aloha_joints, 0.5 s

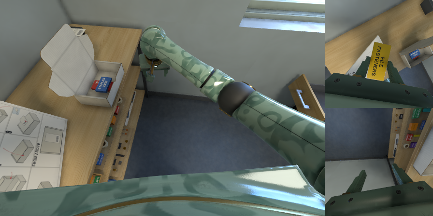R joints 58 0 -53 68 65 -112 -95, 574 -13 941, 30 0 -95, 1 100 0, 75. L joints 84 96 -58 125 128 -122 105, 348 475 1175, 26 19 -95, 58 -81 0, 47. Torso joints 386. Base. Camera 117 -6 1407, 51 -4 -86, -8 -100 0
[1.468, 1.679, -1.013, 2.190, 2.234, -2.133, 1.841, 0.43, 1.020, 0.000, -0.927, 1.191, 1.128, -1.955, -1.655, 0.68, 0.386, 0.000, 0.000, 0.000]

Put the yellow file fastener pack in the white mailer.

[1.357, 1.370, -1.057, 2.198, 2.023, -2.034, 1.835, 0.41, 1.019, 0.000, -0.927, 1.191, 1.128, -1.955, -1.655, 0.68, 0.386, 0.000, 0.000, 0.000]
